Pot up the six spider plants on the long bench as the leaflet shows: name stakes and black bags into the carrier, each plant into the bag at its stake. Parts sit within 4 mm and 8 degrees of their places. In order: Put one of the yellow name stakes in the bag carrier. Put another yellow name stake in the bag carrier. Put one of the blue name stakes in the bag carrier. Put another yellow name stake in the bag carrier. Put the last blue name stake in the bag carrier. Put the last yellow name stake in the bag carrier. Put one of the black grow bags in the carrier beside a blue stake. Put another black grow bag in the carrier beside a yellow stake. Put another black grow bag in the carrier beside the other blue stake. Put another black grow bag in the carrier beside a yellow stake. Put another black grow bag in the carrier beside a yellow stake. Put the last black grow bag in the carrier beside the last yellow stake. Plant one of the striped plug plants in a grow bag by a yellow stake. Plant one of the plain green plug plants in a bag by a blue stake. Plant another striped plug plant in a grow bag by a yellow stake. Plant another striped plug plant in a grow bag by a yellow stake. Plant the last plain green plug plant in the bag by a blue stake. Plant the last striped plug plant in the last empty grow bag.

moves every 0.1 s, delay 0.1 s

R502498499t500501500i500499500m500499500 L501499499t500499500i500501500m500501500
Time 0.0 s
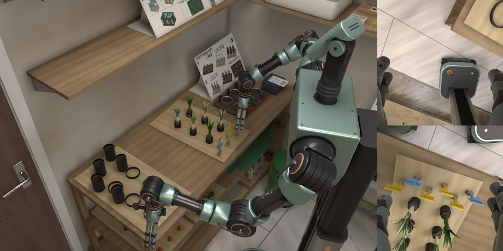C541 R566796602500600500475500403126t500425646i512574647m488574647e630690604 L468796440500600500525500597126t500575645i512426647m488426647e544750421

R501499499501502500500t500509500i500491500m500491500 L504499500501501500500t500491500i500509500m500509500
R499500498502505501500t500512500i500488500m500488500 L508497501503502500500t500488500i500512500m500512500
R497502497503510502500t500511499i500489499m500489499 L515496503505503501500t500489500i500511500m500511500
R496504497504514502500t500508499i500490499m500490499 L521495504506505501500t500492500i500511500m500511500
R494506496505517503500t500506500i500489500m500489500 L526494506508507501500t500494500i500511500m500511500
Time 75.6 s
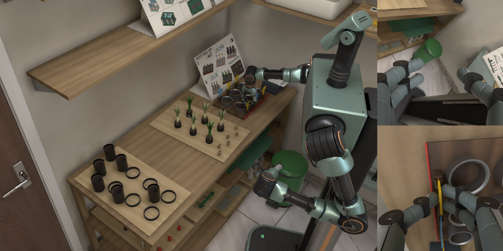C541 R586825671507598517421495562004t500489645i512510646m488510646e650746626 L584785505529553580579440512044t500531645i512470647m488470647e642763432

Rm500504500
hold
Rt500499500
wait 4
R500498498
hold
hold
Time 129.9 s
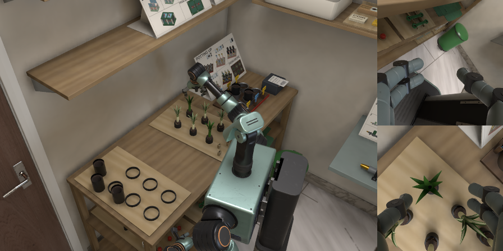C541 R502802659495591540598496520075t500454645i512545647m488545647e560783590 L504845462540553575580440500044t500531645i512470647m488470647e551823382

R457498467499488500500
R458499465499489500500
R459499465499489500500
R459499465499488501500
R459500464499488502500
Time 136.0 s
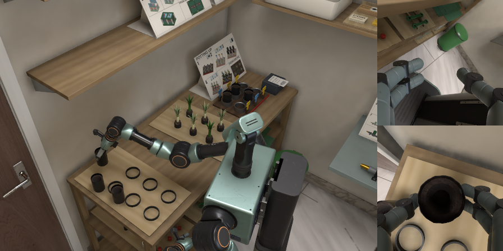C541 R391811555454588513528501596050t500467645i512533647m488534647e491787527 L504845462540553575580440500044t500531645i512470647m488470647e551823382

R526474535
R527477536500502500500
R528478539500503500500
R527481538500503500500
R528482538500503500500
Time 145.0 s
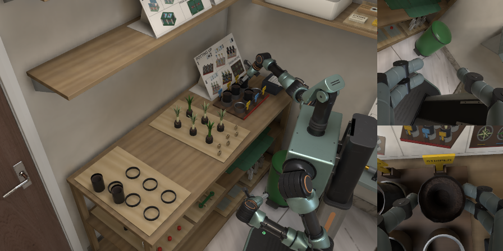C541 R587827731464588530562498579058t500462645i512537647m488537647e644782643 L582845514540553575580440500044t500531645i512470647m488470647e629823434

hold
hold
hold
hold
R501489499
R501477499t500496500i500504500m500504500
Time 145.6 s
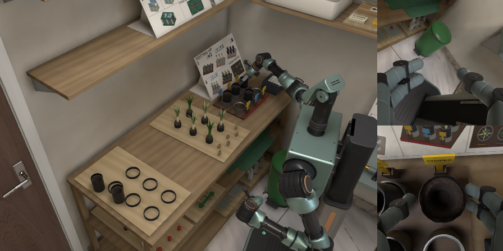C541 R586827731464588530562499579066t500458645i512541647m488541647e644782643 L582845514540553575580440500044t500531645i512470647m488470647e629823434

R500467498t500495500i500505500
R498462496m500504500
R493465493499501500500
R486471489498502500500
R477477483497503499500
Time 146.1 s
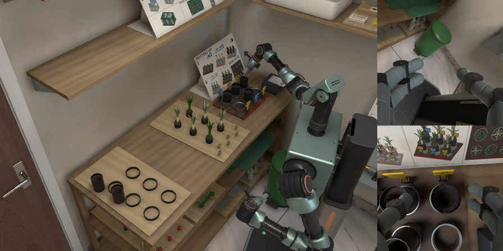C541 R584810729464588530563499578075t500453645i512545647m488545647e643777644 L582845514540553575580440500044t500531645i512470647m488470647e629823434

R470481476497504499500
R466487472496505499500
R466491470495506498500
R472495475496505498500
R481498482498503498500
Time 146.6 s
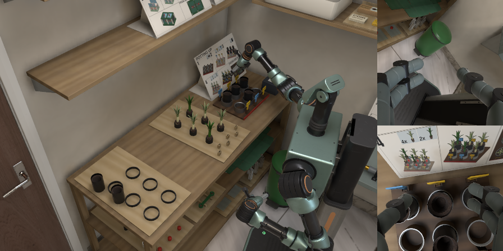C541 R567803716469591526569503572075t500453645i512545647m488545647e631779643 L582845514540553575580440500044t500531645i512470647m488470647e629823434

R493499491499501499500
R499499496
hold
hold
hold
B501500505
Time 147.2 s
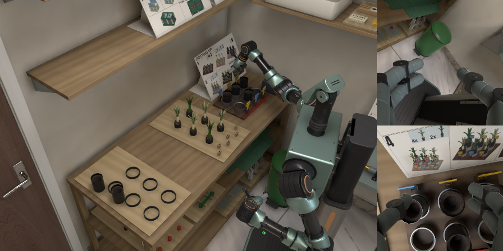C541 R564803713470592525571503571075t500453645i512545647m488545647e627781642 L582845514540553575580440500044t500531645i512470647m488470647e629823434

B502501513
B503501522
B503502531
B504502540
B506503548
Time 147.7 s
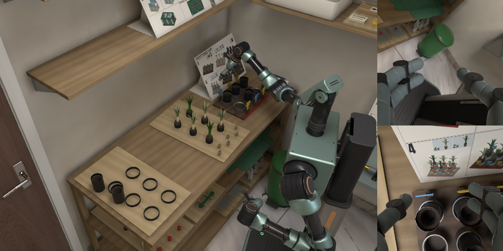C541 R550803708469592523566503575075t500453645i512545647m488545647e617781641 L581845511535553577580440505044t500531645i512470647m488470647e632823434

B507503555
B507504562
B508504567
B509504572
B509505574
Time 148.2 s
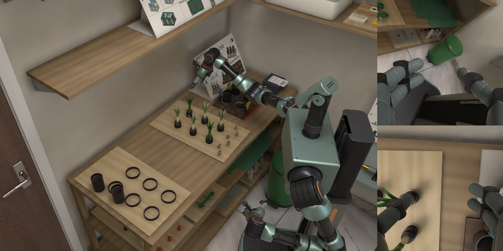C541 R503803684464592516548503588075t500453645i512545647m488545647e584781633 L577845498517553583577440523044t500531645i512470647m488470647e644823435

B509505579
B509505579
B509505579
B509505579
B509505577
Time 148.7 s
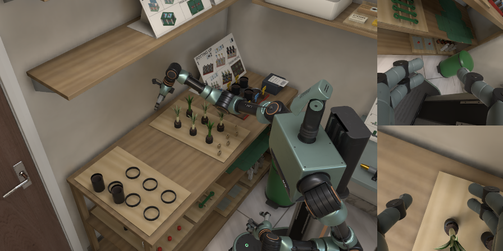C541 R451803636461592505520503598075t500453645i512545647m488545647e543781611 L576845481492553584566440544044t500531645i512470647m488470647e659823439

B509504574
B509504570
B508504565
B507504561
B506503554
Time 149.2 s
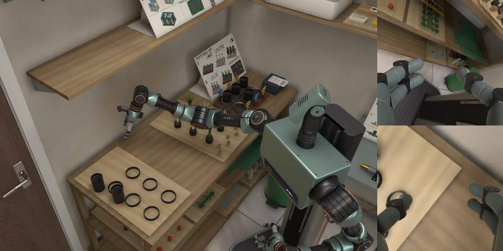C541 R416803579462592494492503600075t500453645i512545647m488545647e512781581 L580845464469553579552440561044t500531645i512470647m488470647e671823448

B505503545
B505502538
B504501530
B502501521
B501501512
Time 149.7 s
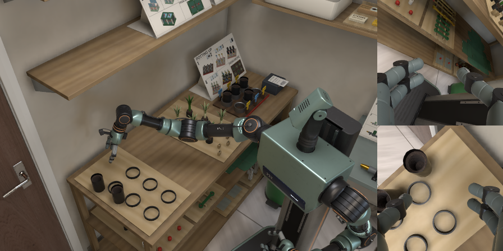C541 R404803542463592488476503597075t500453645i512545647m488545647e498781559 L584845455457553573541440569044t500531645i512470647m488470647e677823455

hold
hold
hold
hold
hold
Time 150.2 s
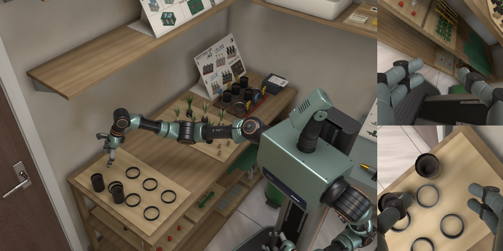C541 R403803537463592487474503596075t500453645i512545647m488545647e497781556 L585845455455553572539440569044t500531645i512470647m488470647e678823456

R504499492500501499500
R506501484501503498500
R509504474502505497500
R513508466502506496500
R516513464502506495500
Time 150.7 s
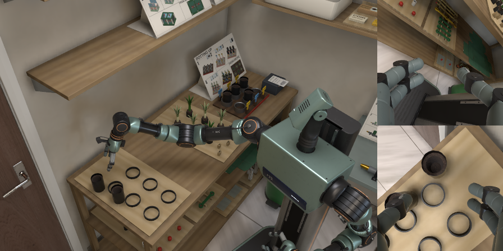C541 R405804531466593490478503597075t500453645i512545647m488545647e496783552 L585845455455553572539440569044t500531645i512470647m488470647e678823455

R518516464503506495500
R518518466502505495500
R516517471501504496500
R513513479501503497500
R510509486
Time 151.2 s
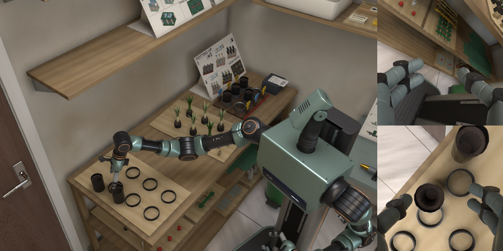C541 R414814512473596496488501599075t500453645i512545647m488545647e497791539 L585845454455553572539440569044t500531645i512470647m488470647e677823456

R506504493500501500500
hold
hold
R500505500500500499500t500504500i500496500m500496500
R500513500t500505500i500497500m500497500
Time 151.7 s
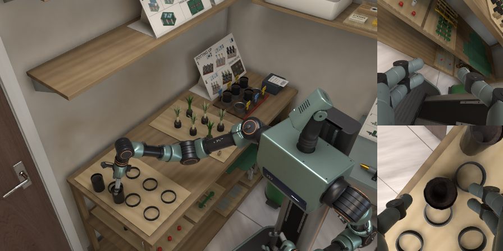C541 R416816508474597497490500600075t500453645i512545647m488545647e498793536 L585845455455553572539440569044t500531645i512470647m488470647e678823456

R501517500t500503500i500497500m500497500
R502518500t500504500i500497500m500497500
R501516500t500509499i500492499m500493499
R501514500t500505500i500495500m500495500
R501507500t500505500i500495500m500495500
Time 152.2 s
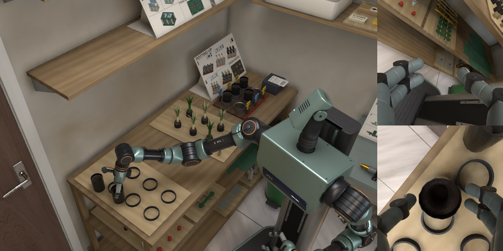C541 R416826508475597497490500600062t500461645i512540646m488540646e500796537 L585845455455553572539440569044t500531645i512470647m488470647e678823456

Rt500504501i500495501m500495501
R502499500t500504500m500495500
Rt500499500i500499500m500495500
R501499500t500504499i500497499m500497499
Rt500512498i500492499m500493499
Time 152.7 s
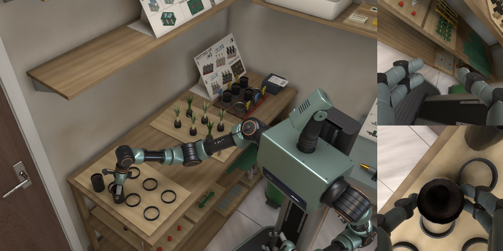C541 R416828508475597497490500600053t500464645i512534647m488534647e501797537 L585845455455553572539440569044t500531645i512470647m488470647e678823456

Rt500518496i500488498m500489498
Ri500488498m500488498
R501497500t500518496i500486498m500486498
R501490500t500517496i500486497m500486497
R501481501
R500472503
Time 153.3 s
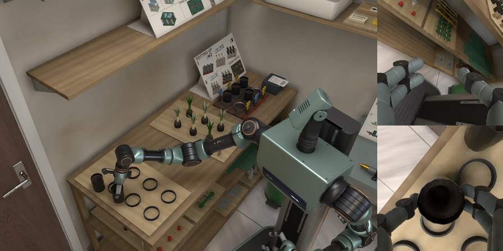C541 R416825508475597497490500600049t500467645i512534647m488533647e500796537 L585845455455553572539440569044t500531645i512470647m488470647e678823456

R498468507
R493467515500499502500
R489468524500499503500
R486471533500499503500
R484473539501499503500
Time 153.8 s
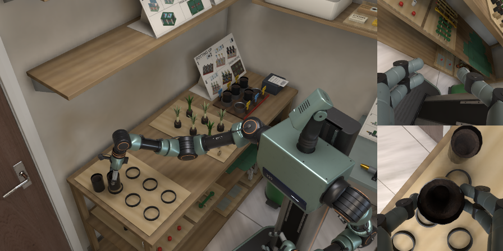C541 R411809517472596497489500599049t500467645i512533647m488533647e496789539 L585845454455553572539440569044t500531645i512470647m488470647e678823456

R484476541501498504500
R485479543500498505500
R487481545500498504500
R489484546501497503500
R492486546501496502500
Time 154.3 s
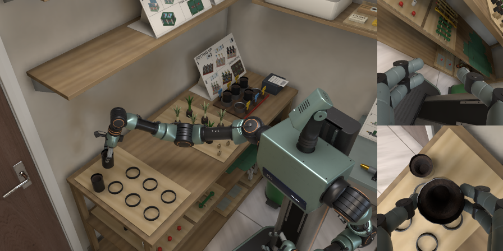C541 R402798541466594496485499599049t500467645i512533647m488533647e494778550 L585845455455553572539440569044t500531645i512470647m488470647e678823456

R497490541501496501500
R501494533501496501500
R503497522500497500500
R502498510
hold
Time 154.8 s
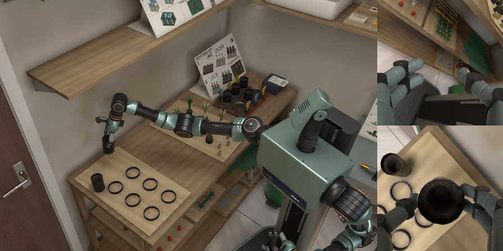C541 R401795559466594494478498598049t500467645i512533646m488533647e494771559 L585845455455553572539440569044t500531645i512470647m488470647e678823455

R502498499501500500500
hold
hold
B500500495
B499500487
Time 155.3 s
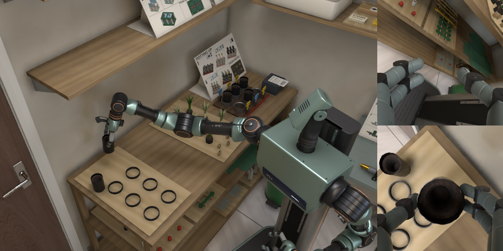C541 R401795559466594495478497598049t500467645i512533646m488533647e494771559 L585845455455553572539440569044t500531645i512470647m488470647e678823455

B498500478
R502498501 B498500469
B498500461
B497501452
B496501445
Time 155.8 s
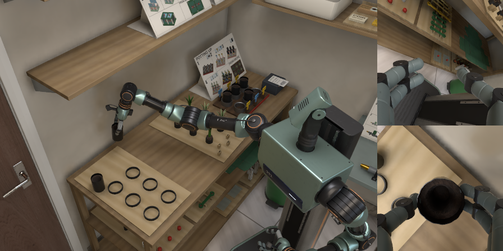C541 R411795584466594499490497599049t500467645i512533646m488533647e502771571 L581845459464553576547440564044t500531645i512470647m488470647e674823450

B496501439
B496500433
B496500429
B495501424
B495501424
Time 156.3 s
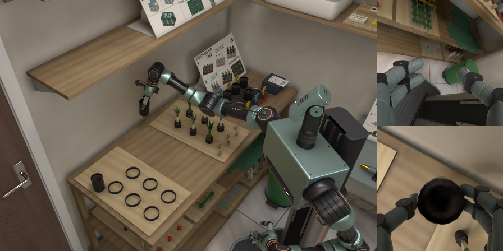C541 R441795635467594508515497599049t500467645i512533646m488533647e525771598 L575845471484553583562440551044t500531645i512470647m488470647e663823439

B495501419
B495501419
B495501419
B495501424
B495501424
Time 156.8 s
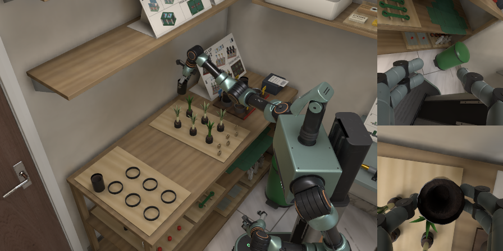C541 R494795683471594517544497590049t500467645i512533646m488533647e562771622 L572845486510553584574440529044t500531645i512470647m488470647e647823429

B496500430
B496500432
B496501441
B497501445
B498500454
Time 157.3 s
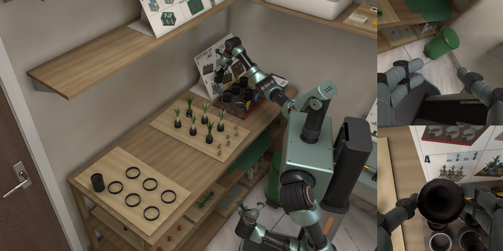C541 R548795709476594524565497576049t500467645i512533646m488533647e600771633 L573845499531553579579440510044t500531645i512470647m488470647e630823425

B498500460
B498500470
B498500479
B499500488
hold
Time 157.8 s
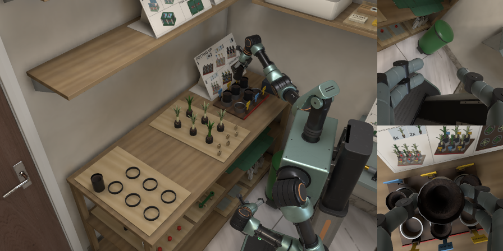C541 R575795717479594527574497567049t500467645i512533646m488533647e620771635 L575845505540553574580440500044t500531645i512470647m488470647e622823425

hold
hold
hold
hold
R509499501500498500500
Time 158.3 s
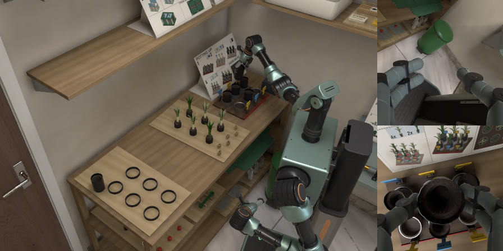C541 R575795717479594527574497567049t500467645i512533646m488533647e621771635 L575845505540553574580440500044t500531645i512470647m488470647e621823425

R518502503499497499500
R529507503497495498500
R537513502496493498500
R541520499496493498500
R539525496497494498500
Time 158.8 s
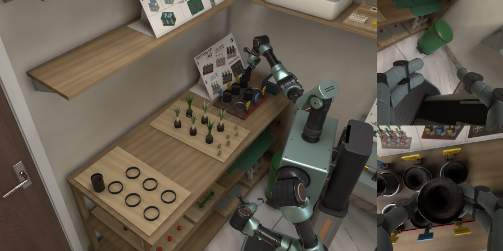C541 R589801718480596521568499573049t500467645i512533646m488533647e628770637 L575845505540553574580440500044t500531645i512470647m488470647e621823425

R535528495498495499500
R530528496498496499500
R522522497499497500500
R513515498500498500500
R506506498
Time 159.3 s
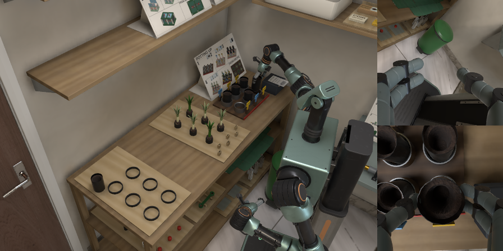C541 R605815717480597516562500578049t500467645i512533646m488533647e647771636 L575845505540553574580440500044t500531645i512470647m488470647e621823425

hold
R501498498
hold
hold
R500504499
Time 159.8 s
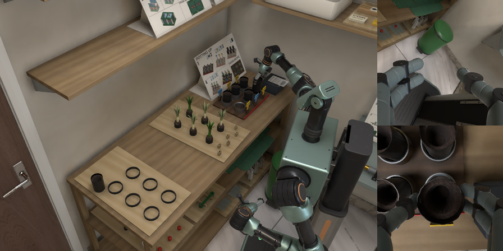C541 R606817717480597516562500579049t500467645i512533646m488533647e649771635 L575845505540553574580440500044t500531645i512470647m488470647e621823425

R500511499499500499500
R500515498
R500515498
R501514499
R501512499501500500500t500513497i500490498m500490498
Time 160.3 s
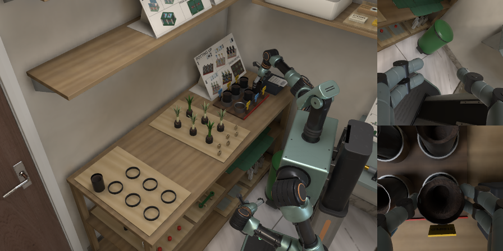C541 R605824717481597515562500579049t500467645i512533646m488533647e647774635 L575845505540553574580440500044t500531645i512470647m488470647e621823425

R500507498t500504499i500496499m500497499
Rt500499500i500501500m500501500
Rt500498500i500502500m500502500
Rt500497500i500503500m500503500
Rt500496500i500504500m500504500
Rt500494500i500506500m500506500
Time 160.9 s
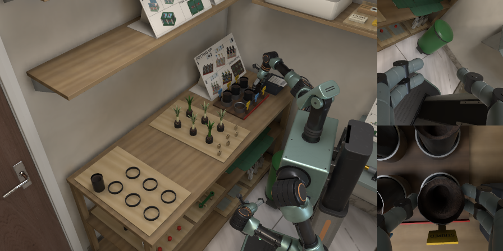C541 R605827717481597516562499579055t500464645i512536647m488536647e647775634 L575845505540553574580440500044t500531645i512470647m488470647e621823425

Ri500504500m500504500
hold
hold
hold
hold
R501489499
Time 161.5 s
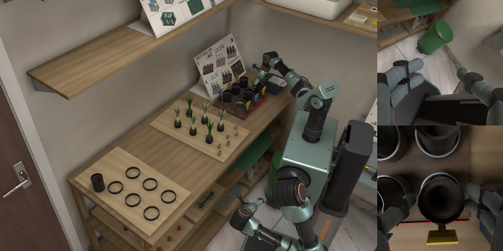C541 R605827717481597516562499579065t500458645i512541646m488541647e647775635 L575845505540553574580440500044t500531645i512470647m488470647e621823425

R501479499t500496500i500504500m500504500
R500469498t500495500i500505500m500505500
R498464498i500504500
R492465498500501501500
R485471497500502502500
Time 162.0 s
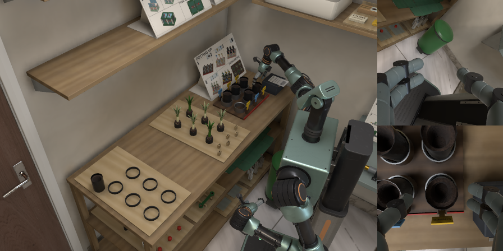C541 R605813717481597516562499579074t500454645i512545647m488545647e647771636 L575845505540553574580440500044t500531645i512470647m488470647e621823425

R475475496501503503500
R466479495502504504500
R461485494502505504500
R460490494503505504500
R467494495503504504500
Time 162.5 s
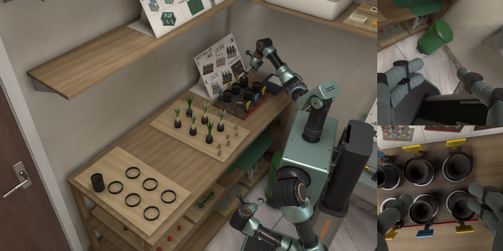C541 R587802715476595520567502574074t500454645i512545647m488545647e636772636 L575845505540553574580440500044t500531645i512470647m488470647e621823425

R478497497502503503500
R490498498
hold
hold
hold
B500500505
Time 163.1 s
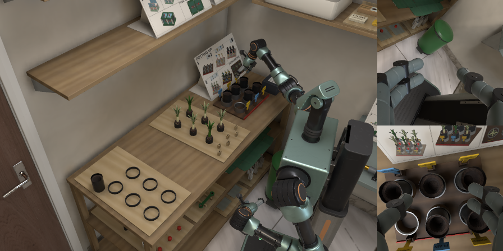C541 R579802714474594523570502572074t500454645i512545647m488545647e630774636 L575845505540553574580440500044t500531645i512470647m488470647e621823425

B501500513
B502500522
B502500531
B502500540
B503500547
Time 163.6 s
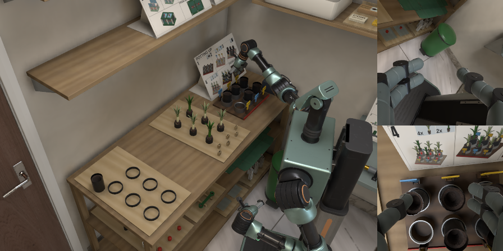C541 R561802710472594521564502577074t500454645i512545647m488545647e621774636 L574845501534553577580440506044t500531645i512470647m488470647e625823425

B503500555
R500498499500501500500 B504500561
B504500567
B504500572
B505500575
